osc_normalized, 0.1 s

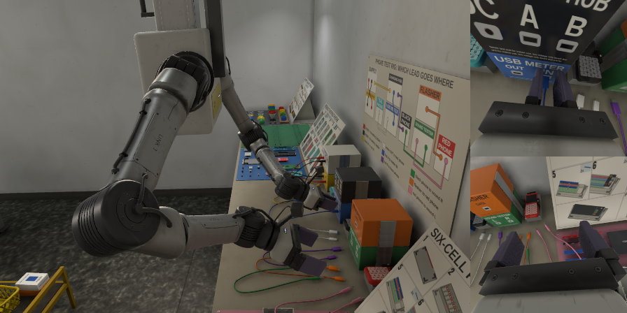R 334 -360 178, 90 0 -44, 0 -100 0, 94. L 465 49 67, 90 -1 -43, -1 -100 0, 20. Base. Camera 219 -995 681, -8 93 -37, 100 6 -6

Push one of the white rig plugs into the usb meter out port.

[0.000, 0.000, 0.000, 0.000, 0.000, 0.000, -1.00, -0.025, -0.085, 0.020, -0.001, 0.000, -0.070, -0.07, 0.000, 0.000, 0.000]
